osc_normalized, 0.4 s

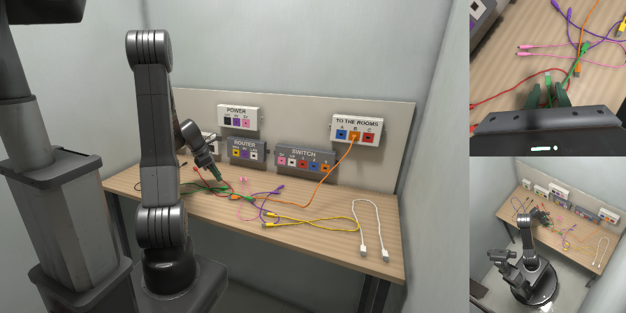R 458 75 66, 28 -37 -88, -79 -61 0, 30. Base. Camera -345 -433 555, 81 43 -39, 46 -89 -2

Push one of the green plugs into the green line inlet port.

[0.037, -0.057, -0.114, 0.074, 0.040, 0.010, 0.46, 0.000, 0.000, 0.000]
